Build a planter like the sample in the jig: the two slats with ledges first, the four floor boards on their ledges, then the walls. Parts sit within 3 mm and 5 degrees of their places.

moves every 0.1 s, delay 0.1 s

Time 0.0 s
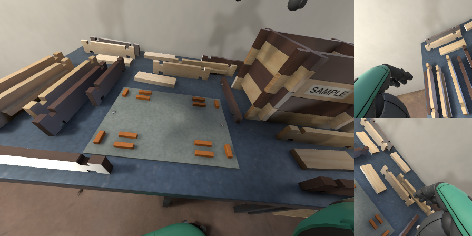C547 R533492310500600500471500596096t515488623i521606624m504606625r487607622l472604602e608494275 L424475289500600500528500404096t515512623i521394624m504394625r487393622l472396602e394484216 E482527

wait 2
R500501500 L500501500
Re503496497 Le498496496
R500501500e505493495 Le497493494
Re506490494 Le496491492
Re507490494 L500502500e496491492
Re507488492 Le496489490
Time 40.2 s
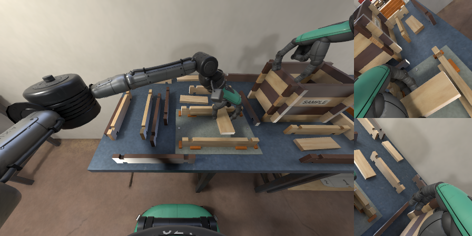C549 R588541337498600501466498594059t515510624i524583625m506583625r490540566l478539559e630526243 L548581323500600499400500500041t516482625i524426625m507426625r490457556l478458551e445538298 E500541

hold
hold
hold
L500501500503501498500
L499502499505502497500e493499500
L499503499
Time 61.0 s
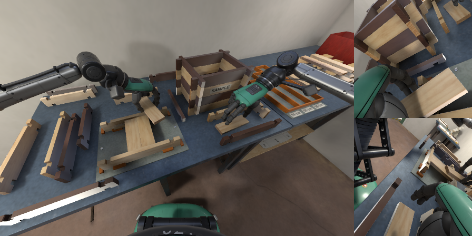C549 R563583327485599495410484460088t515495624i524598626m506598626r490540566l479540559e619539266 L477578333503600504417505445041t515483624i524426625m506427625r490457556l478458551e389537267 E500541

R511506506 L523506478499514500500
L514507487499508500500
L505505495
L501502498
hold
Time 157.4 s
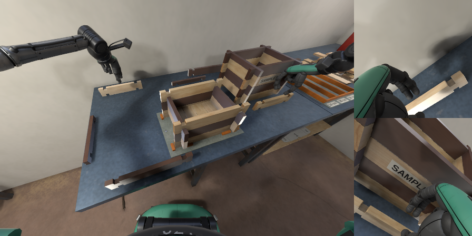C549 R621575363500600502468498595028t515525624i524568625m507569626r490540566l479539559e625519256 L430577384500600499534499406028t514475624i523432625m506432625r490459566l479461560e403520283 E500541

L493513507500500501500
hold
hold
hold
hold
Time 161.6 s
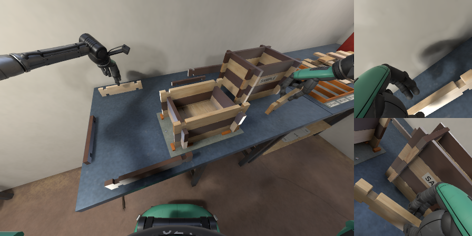C549 R612569342500600503440498580009t515535624i523559625m506559625r490540563l479538555e630524242 L426582387500600499534499406028t514475624i523432625m506432625r490459566l479461560e405523284 E500541

R452468458499464501500
R445468470499462501500
R440469483499461501500e494482527 Le500500501
R437471498499461501500e487471543
R438473511499464501500e479468555
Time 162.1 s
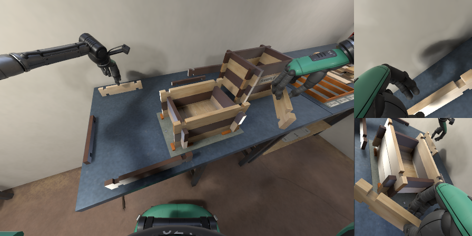C549 R585553325499600503403498525009t515535624i523559625m506559625r490540563l479538555e630522240 L426582387500600499534499406028t514475624i523432625m506432625r490459566l479461560e405523284 E500541

R439484522499467501500e470471561
R443494528500470501500
R451501530500476500500
R460504527500481500500
R474506519500488501500
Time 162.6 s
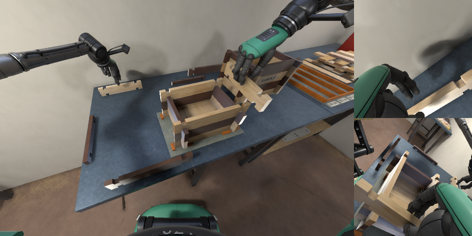C549 R555547337498600501404499472009t515535624i523559625m506559625r490540563l479538555e614509270 L426582387500600499534499406028t514475624i523432625m506432625r490459566l479461560e405523284 E500541

R487507510500494501500
R496505504
R500501500501499500500
hold
R500499500
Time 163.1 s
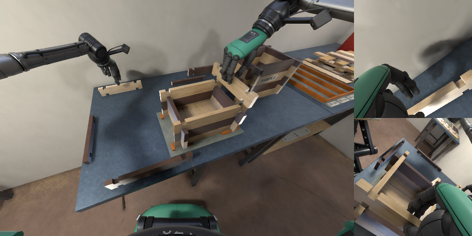C549 R549550342497600501407498463009t515535624i523559625m506559625r490540563l479538555e606509279 L426581387500600499534499406028t514475624i523432625m506432625r490459566l479461560e405523284 E500541

R500500500 L500502500t501497500i501502500m500502500
R500503498499501501500 L501510501501500500500t501495500i501504500m500504500
R500507497e502500498 L502518501i500504500m500504500
R500510498 L502519501t500496500i500504500m500504500
R500511499 L500515500t500496500i500504500m500504500
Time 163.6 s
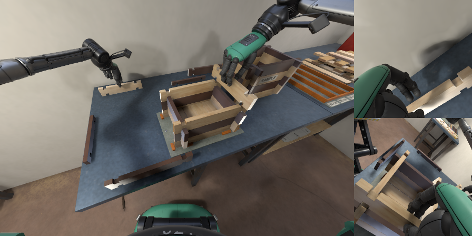C549 R549552341496600500407497464009t515535624i523559625m506559625r490540563l479538555e606510278 L427587387500600499534500406020t515470624i524436625m506436625r490459566l479461560e405525285 E500541

R500512499 L499509500i500504500m500504500
R500510499 L499504500t500496500i500504500m500504500
R500508500 L500501500t500496500i500504500m500505500
R500507500 Lt500501500i500505500m500500501
R500504500 Lt500492498i499503499m500503499r500500499l500500499
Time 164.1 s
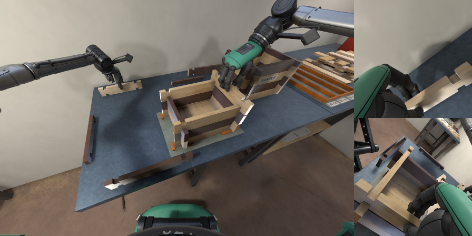C549 R549558341496600500407497464009t515535624i523559625m506559625r490540563l479538555e607512278 L427590388500600500534500406011t515467625i524441626m506441626r490459566l479461560e406527285 E500541

Lt501483494i498506497m500506496r500500497l500500497
Lt502476491i498508496m499510495
Lt503478491i498509496r500500497
Li498511496m499511495r500500498l502501497
hold
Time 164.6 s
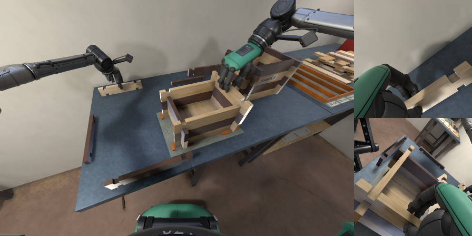C549 R549558341496600500407497464009t515535624i523559625m506559625r490540563l479538555e607512278 L427590388500600500534500406009t515464624i523441625m506441625r490460562l479461557e406527285 E500541

hold
hold
Lt502480492
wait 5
Rt501510497i499495499m500495498 L500492500e500493500
R500499500t500499500i500499500m500499500 L501484499
Ri500501500m500501500 L505472497500503500500
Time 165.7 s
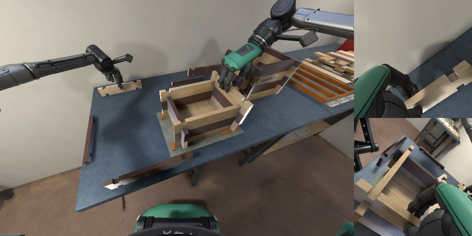C549 R550558341496600500407497464009t515535624i523559625m506559625r490540563l479538555e607512278 L427589388500600500534500406009t515464624i523441625m506441625r490460561l480462555e406526285 E500541

Rt500499500i500502500m500502500 L509463494500507500500
R500499499t500499500i500502500m500502500 L522457488500515500500
R500498499t500498500i500503500m500503500 L534457480500524500500
R500492499t500493500i500506500m500507500r500500501l500500501 L546457474500532500500e488486488
R500485500i500506500r500500502l500500503 L552457470499537499500e493486492
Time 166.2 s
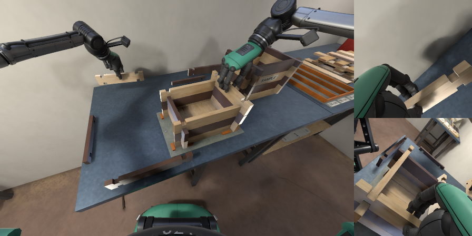C549 R549558341496600500407497464015t515532624i523562625m506562625r490540563l479538555e607512278 L436571382499600500513500401009t515464624i523441625m506441625r490460561l480462555e401519281 E500541

R500478500 L555457468499540499500e497488495
R501474500r500500502l500501503 L556459468499540500500
R505480499500504500500 L556468468499540500500
R512490498500511500500e511495488 L557478468499540499500
R524495495500521500500e523498476 L557488468499540499500
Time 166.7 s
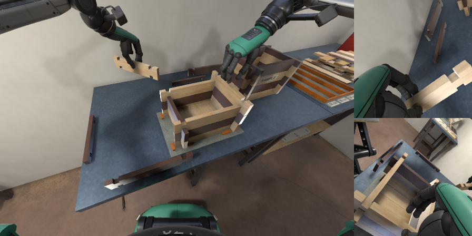C549 R551547341496600500405497468027t515526624i523568626m506568625r490540565l479539559e609508276 L467549365499600500440499420009t515464624i523441625m506441625r490460561l480462555e402514280 E500541

R534494493500529500500e531500463 L557492467500540499500
R542495492500536500500 L557494467500540499500
R545494491500540500500 L557493468499540500500e533503521
R547494491499542499500 L557494468499540500500e540501522
R547494491499542499500 L557494468499540499500e545501521
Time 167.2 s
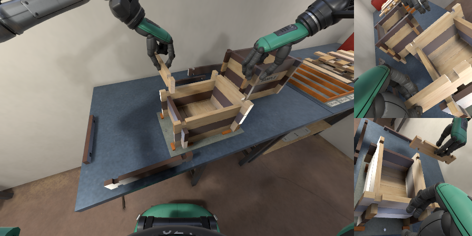C549 R569545338497600502402497520027t515526624i523568626m506568625r490540565l479539559e622510258 L494545349499600500403499474009t515464624i523441625m506441625r490460561l480462555e412515288 E500541

R546495491499542499500 L556495468499540499500e551501519
R545495492499541499500 L555494469499539500500e557499515
R543493493500538500500 L551493471500536500500
R538495493499534500500 L545494474500532500500
R527494495499525499500 L533494481500524500500
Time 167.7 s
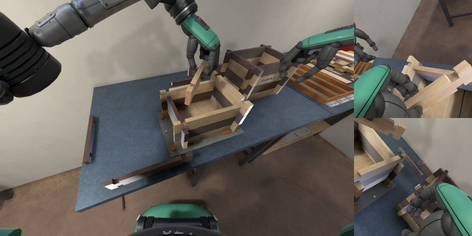C549 R595542333498600502448497585027t515526624i523568626m506568625r490540565l479539559e631522235 L525542331499600500413499550009t515464624i523441625m506441625r490460561l480462555e446515297 E500541

R516494497499515499500 L520494488500515499500
R506496499500507499500 L508496495500507499500
hold
hold
hold
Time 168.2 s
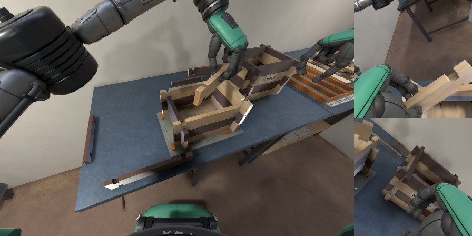C549 R602540332499600502466498594027t515526624i523568626m506568625r490540565l479539559e632523234 L533540327500600500425500566009t515464624i523441625m506441625r490460561l480462555e454514297 E500541

L500500500
R500501500 L500501500
Re500494498 Le500495498
Re500489496 Le500491497
R500499499500500500500e500485495 Le500489496
R500502498e500484494 Le501491496
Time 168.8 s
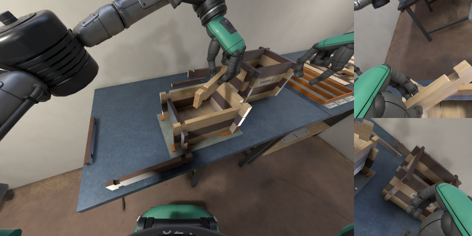C549 R602543333499600502466498594027t515526624i523568626m506568625r490540565l479539559e632524234 L533542328500600500425500566009t515464624i523441625m506441625r490460561l480462555e454515297 E500541

R500501499e500482494 L500501500e501489495
Re500481494 Le501488495
Re500482495 L500501500e501489496
R500500499e500484496 Le501490496
Re500486497 Le501491497
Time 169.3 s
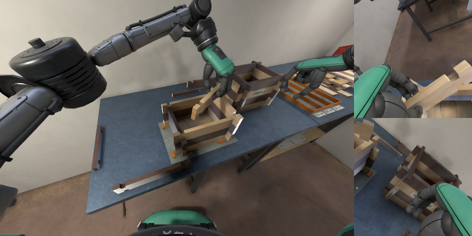C546 R602556338499600501466498594027t515526624i523568626m506568625r490540565l479539559e632525235 L533555333500600500425500566009t515464624i523441625m506441625r490460561l480462555e455521299 E500541

R500499499 L499499499
Re500493499 Le500495498
hold
hold
hold
